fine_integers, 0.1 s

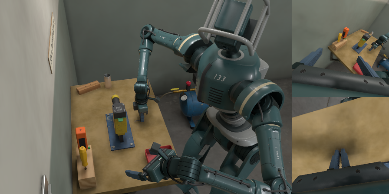R 263 -343 12, 0 0 -100, 26 97 0, 8. L 517 188 337, 35 -80 -50, -92 -40 1, 110. Base. Camera 808 826 1147, -35 -71 -61, -89 45 -1
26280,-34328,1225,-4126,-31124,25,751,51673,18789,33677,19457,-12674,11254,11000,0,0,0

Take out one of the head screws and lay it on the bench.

26378,-34346,1225,-4126,-31124,25,2051,51681,18780,33683,19459,-12674,11249,11000,-7,5,2
